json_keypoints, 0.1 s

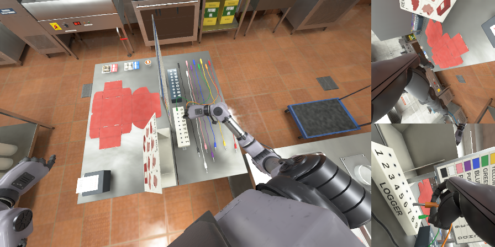R 489 -234 121, 64 17 -75, 14 93 33, 1, tips 15 35 107, 22 56 109, 5 45 63, -12 43 56, -28 40 51. L 546 431 353, 76 42 -49, -28 90 33, 71, tips 15 12 123, 26 -104 124, 5 -44 74, -11 -40 66, -27 -37 59. Base. Head -34 69. Camera 206 -31 843, 30 -20 -93, -57 -82 0
{"right": {"points": [411.6, -253.5, 211.1, 487.4, -243.4, 118.1, 490.3, -224.0, 124.9], "thumb": [14.5, 34.5, 107.5], "index": [21.7, 55.8, 108.7], "middle": [5.0, 44.7, 62.5], "ring": [-11.7, 42.6, 55.8], "little": [-27.7, 40.0, 50.8]}, "left": {"points": [453.8, 380.9, 411.9, 532.8, 472.0, 367.8, 558.4, 389.6, 338.0], "thumb": [15.0, 12.3, 123.0], "index": [25.8, -104.4, 124.5], "middle": [5.0, -43.6, 74.2], "ring": [-11.3, -40.1, 66.2], "little": [-27.0, -37.3, 59.4]}, "base": [0.0, 0.0, 0.000], "head": [-0.601, 1.201]}

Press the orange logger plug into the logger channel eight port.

{"right": {"points": [434.3, -241.7, 192.4, 527.7, -227.9, 117.7, 528.0, -209.0, 124.2], "thumb": [20.5, 55.5, 94.5], "index": [20.7, 37.8, 95.7], "middle": [5.0, 44.7, 62.4], "ring": [-11.6, 42.4, 56.1], "little": [-27.4, 39.7, 51.1]}, "left": {"points": [453.7, 381.0, 411.9, 532.7, 472.1, 367.7, 558.3, 389.3, 337.8], "thumb": [15.0, 12.0, 123.1], "index": [25.9, -104.4, 124.4], "middle": [5.0, -44.0, 74.1], "ring": [-11.1, -39.4, 66.4], "little": [-26.9, -37.4, 59.3]}, "base": [0.1, -0.1, 0.000]}
